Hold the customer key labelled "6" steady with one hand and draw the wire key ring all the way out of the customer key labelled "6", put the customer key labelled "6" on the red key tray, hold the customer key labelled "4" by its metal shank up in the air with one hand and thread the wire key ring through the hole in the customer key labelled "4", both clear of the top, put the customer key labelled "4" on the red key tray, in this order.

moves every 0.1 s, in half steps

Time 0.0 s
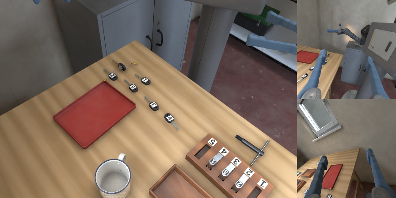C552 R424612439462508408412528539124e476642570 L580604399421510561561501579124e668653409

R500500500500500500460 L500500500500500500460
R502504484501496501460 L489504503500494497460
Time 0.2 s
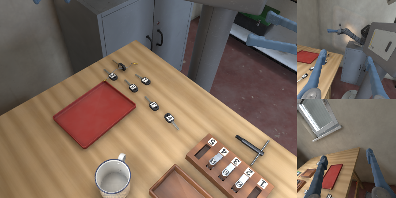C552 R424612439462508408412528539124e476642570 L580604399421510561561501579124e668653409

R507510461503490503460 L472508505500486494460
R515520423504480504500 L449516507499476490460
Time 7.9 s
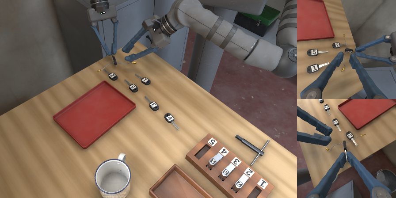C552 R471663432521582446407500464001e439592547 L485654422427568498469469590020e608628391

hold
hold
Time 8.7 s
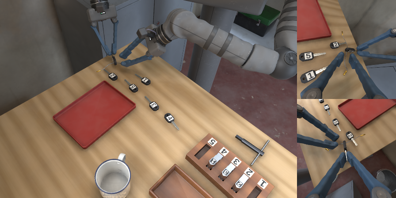C552 R471663432521582446407500464001e439592547 L482662423426568505478469592017e608632393

L496530501
L497514500
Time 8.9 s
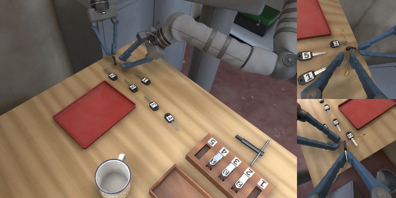C552 R471663432521582446407500464001e439592547 L482665423426567505478469593017e608634394

hold
hold
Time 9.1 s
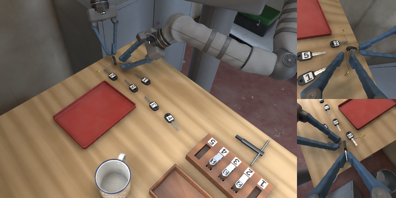C552 R471663432521582446407500464001e439592547 L482666423426567505478469593017e608635394

L500500500500500500483
hold
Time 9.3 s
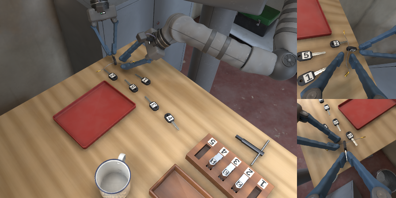C552 R471663432521582446407500464001e439592547 L482666423426567505478469593017e608635394

hold
hold
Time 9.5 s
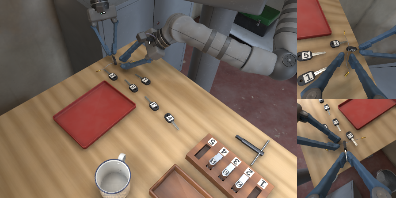C552 R471663432521582446407500464001e439592547 L482666423426567505478469593006e608635394

hold
hold
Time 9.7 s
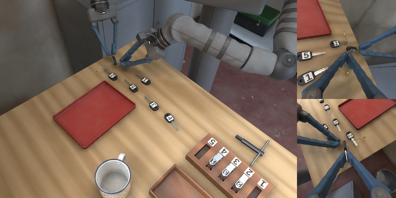C552 R471663432521582446407500464001e439592547 L482666423426567505478469593000e608635394

hold
hold
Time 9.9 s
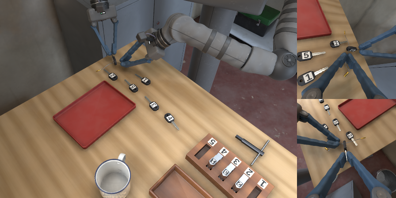C552 R471663432521582446407500464001e439592547 L482666423426567505478469593000e608635394

hold
hold
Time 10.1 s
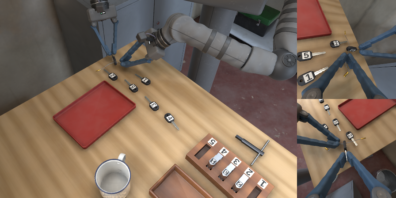C552 R471663432521582446407500464001e439592547 L482666423426567505478469593000e608635394

hold
hold
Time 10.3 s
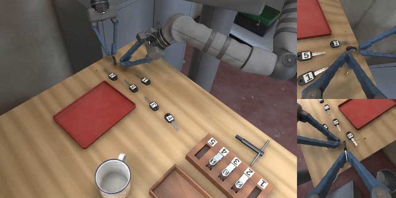C552 R471663432521582446407500464001e439592547 L482666423426567505478469593000e608635394

hold
R500492500 L500492500
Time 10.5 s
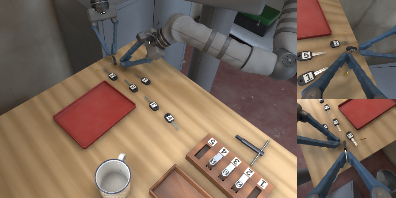C552 R471663432521582446407500464001e439592547 L482666423426567505478469593000e608635394

R500482500 L500482500
R500472500 L500472500
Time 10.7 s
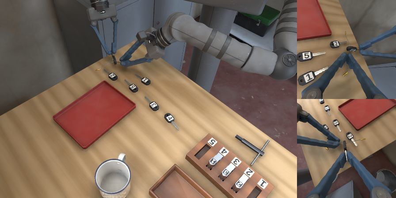C552 R471661432521582446407500464001e439592547 L482664423426567505478469593000e608634394

R500466503 L503466500
R500474500 L514468503
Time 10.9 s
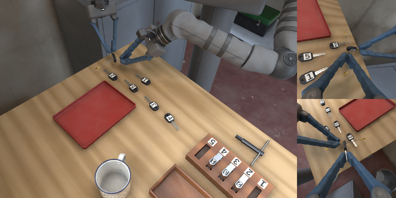C552 R471659432521582446407500464001e440592548 L482661423426567505478469593000e608633393

R500484500 L529472508500502497500
L549478511502502496500
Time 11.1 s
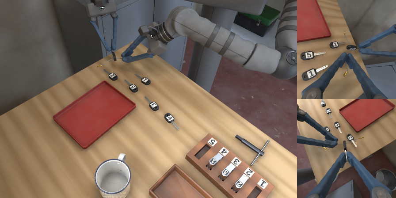C552 R471658433521582446407500464001e440592548 L483660423426567505478469593000e608631392

L565480516502502493500
L576484519502502493500
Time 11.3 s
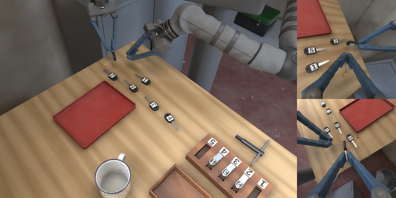C552 R471657432521582446407500464001e440592548 L489658425428569506478469593000e611630390

R500500500501500501500 L582486519502502493500
L584490519503502492500
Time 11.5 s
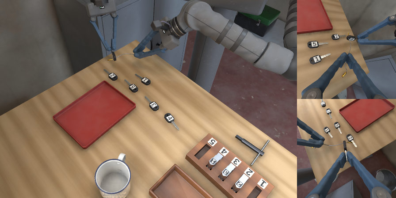C552 R471657432521582446407500464001e440592548 L496657427429570506478469593000e615629389

L582492519503504492500
L572494517
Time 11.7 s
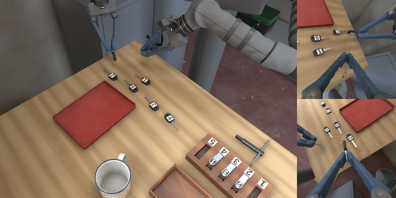C552 R471657432521582447407500464001e440592548 L502656428430571507478469593000e620628387

L558496514502502493500
L537498509
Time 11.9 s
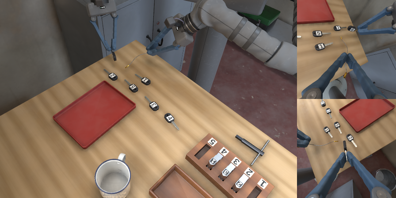C552 R471657432521582447407500464001e440592548 L507655429431572508478469593000e623628386

hold
hold
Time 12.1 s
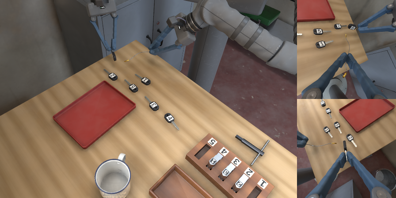C552 R471657432521582447407500464001e440592548 L508655430432573508478469592000e624627386

hold
hold
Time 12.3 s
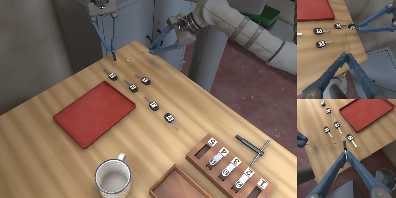C552 R471657432521582447407500464001e439592548 L508656430432573508478469592000e624627386

L500500500
hold
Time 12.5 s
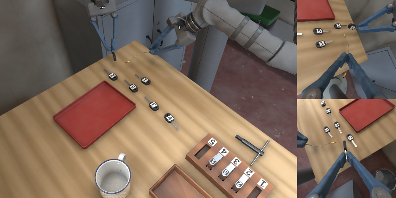C552 R471657432521582447407500464001e440592548 L508656430432573508478469592000e624627386

hold
hold
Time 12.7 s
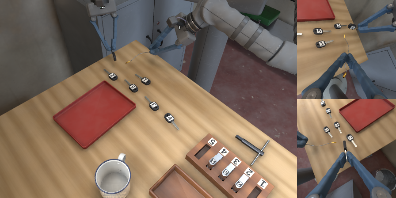C552 R471657432521582447407500464001e440592548 L508656430432573508478469592000e624627386

hold
R491496473 L502492470494508506500
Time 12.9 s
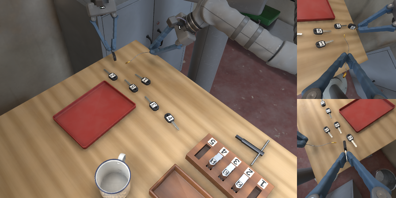C552 R471657432521582447407500464001e440592548 L508655430432573508478469593000e624627386

R480492441 L504486441487514510500
R470488407 L508480404478522515500
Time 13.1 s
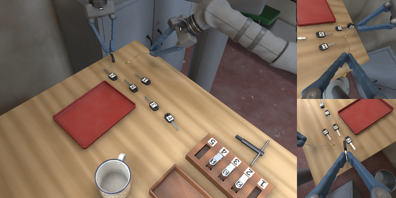C552 R469657428521582447407500464001e438592545 L509654425430571508483472594000e627626385

R465488384 L510478383474526519500
R460492373 L512482370471530522500
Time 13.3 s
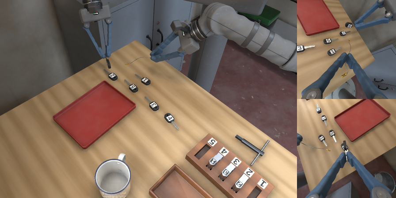C552 R467656419521582447407500463001e435592536 L509653416428569508491479597000e633625384

R458498366 L512484365471530525500
R456502363 L512486362470530526500
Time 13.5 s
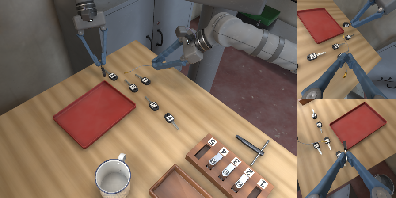C552 R463656408521582447407501463001e432593526 L510652405424564509501486599000e639623384

R457504362 L511488363468530525500
R457506362 L511490363468530525500
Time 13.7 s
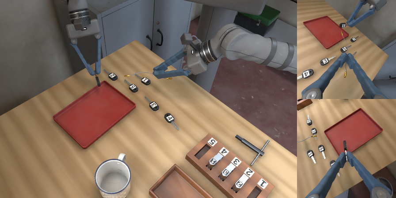C552 R460656397521582447407501463001e431593516 L511651394421560511509495599000e645623384

R458506363e501504373 L512490365468530525500
R457508364e508502374 L512490365468530525500
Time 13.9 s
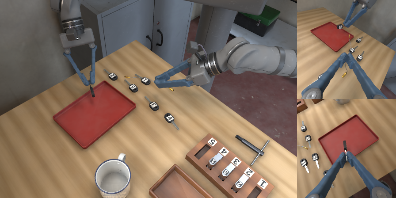C552 R457657387522582447407501463001e431594506 L512650384418556513518504598000e648622384

R458510369 L513492366467532526500
R463526389 L512490365467532526500
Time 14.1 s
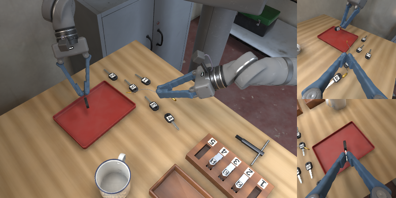C552 R453657376522582447407501463001e432594496 L513649373416552515526514596000e649622384

R471542414 L513492366467532526500
R482550449 L512490367468530525500
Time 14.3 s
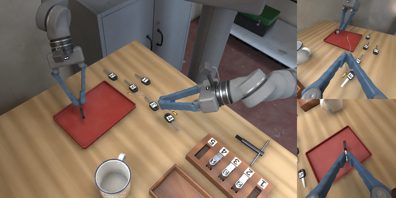C552 R452661369521582447407501463001e433595488 L514649362414548518533524592000e647623384

R489548474 L510490372468530525500
R495534491 L510492380471526522500
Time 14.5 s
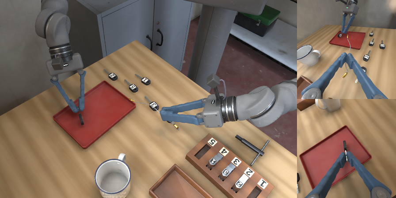C552 R451664367521582447407500464001e434597485 L515648352413544522538533586000e643624384

R499522499499500501518 L510492394474524519500
L506494417478518515500
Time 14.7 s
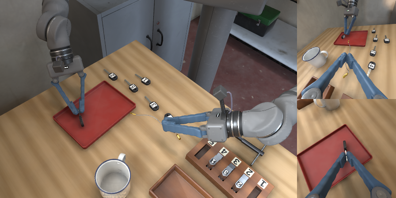C552 R451666367521582447407500464001e434598484 L516648344412541525542541581000e637623383

L506494439484514512500
L504498463
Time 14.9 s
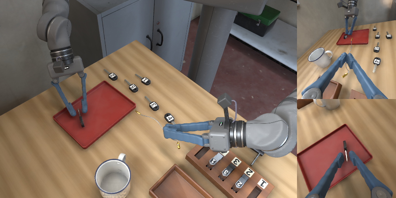C552 R451666367521582447407500464024e434598484 L516647339412539527544545578000e632621383

hold
hold
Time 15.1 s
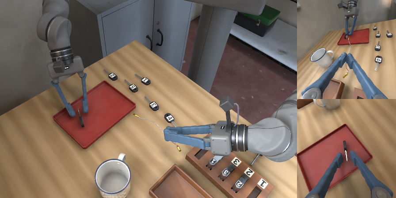C552 R451666367521582447407500464024e434598484 L517647338412538527544546577000e630620383

hold
hold
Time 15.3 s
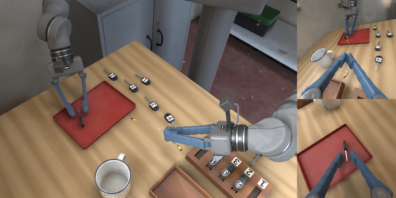C552 R451666367521582447407500464024e434598484 L516647338412538527544547577000e629620383

hold
hold
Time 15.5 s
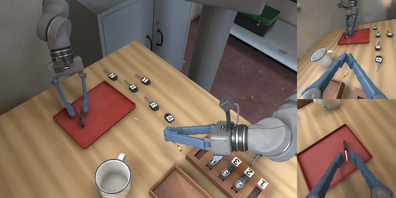C552 R451666367521582447407500464024e434598485 L517647338412538527544547577000e629620383

hold
hold
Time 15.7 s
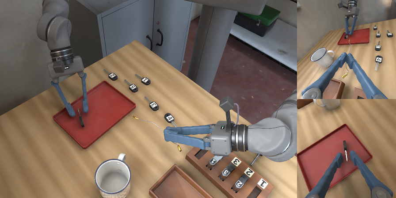C552 R451666367521582447407500464024e434598485 L517647338412538527544547577000e630620383

hold
hold
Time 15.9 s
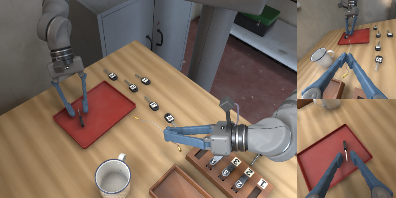C552 R451666367521582447407500464024e434598485 L517647338412538527544547577000e630620383

R500474500
R504448499500504497500
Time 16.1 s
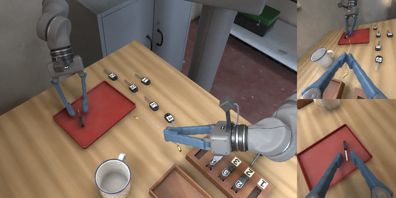C552 R451665367521582447407500464024e434598485 L517647338412538527544547577000e630620383

R527434496503522492500
R554440493507542485494
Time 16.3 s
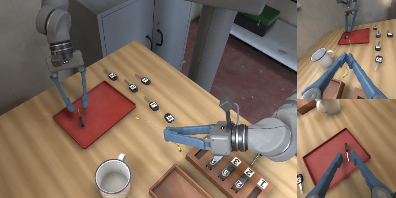C552 R451660367520582446406501466024e434596485 L517647338412538527544547577000e630620383

R575460489510560479500
R585478485513572476500
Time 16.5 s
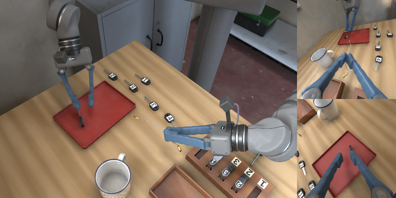C552 R458656366515583446401508485024e434594484 L517647338412538527544547577000e630620383

R584494487513578473500
R581502487515580472500
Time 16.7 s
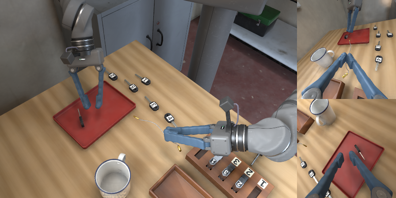C552 R465656365510584446401515506018e435594481 L517647338412538527544547577000e629620383

R578506489515582472500e523492440
R575506489515582472500e526492434
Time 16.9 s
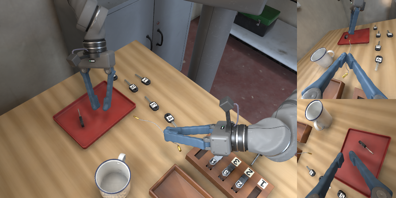C552 R471656364505585448407522528018e436593477 L516647338412538527544547577000e629620383

R571508491513582473500e529494431
R568508490513582473500e533498430
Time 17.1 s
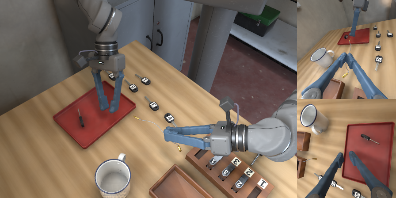C552 R477657364500587451417527549018e439593471 L517647338412538527544547577000e629620383

R564508492513582473500e537500429
R564508492515580472500e540500429
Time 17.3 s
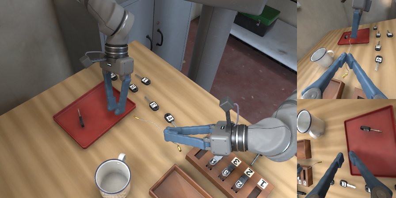C552 R482657363496589455432531567018e441593466 L517647338412538527544547577000e629620383

R564508492515580472500
R565508493515580472500
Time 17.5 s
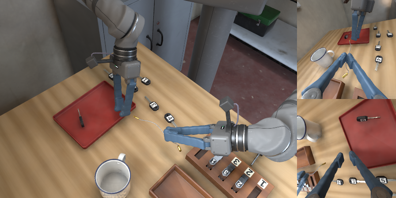C552 R487658362494591459450532581018e445593460 L517647338412538527544547577000e629620383

R565508493513580473500
R565506493513582473500
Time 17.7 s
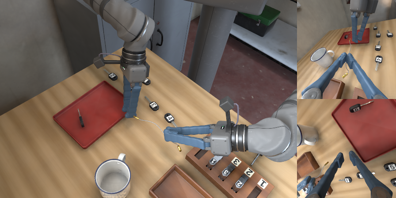C552 R492659362492593464472532590018e448593455 L517647338412538527544547577000e629620383

R567508495513582473500
R568508493515582472500
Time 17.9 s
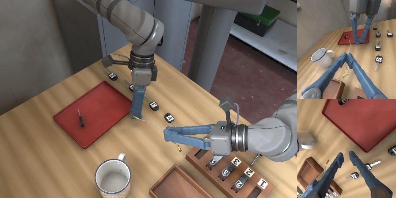C552 R497659361492595470495530595018e452594450 L517647338412538527544547577000e629620383

R571508493515580472500
R572508492515580472500
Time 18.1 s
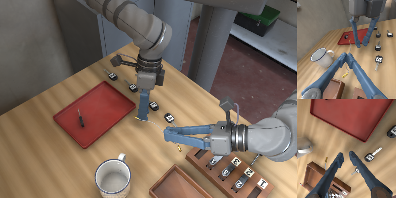C552 R503660361493597475518525595018e456596445 L517647338412538527544547577000e629620383

R578508492515580472500
R581510492513580473500
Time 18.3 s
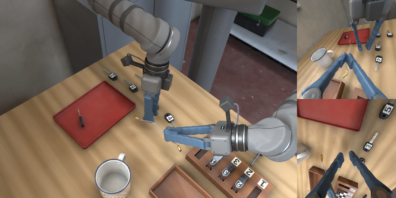C552 R507660360495598479535521591018e461597441 L517647338412538527544547577000e629620383

R584508490513578473500
R584508490512574475500
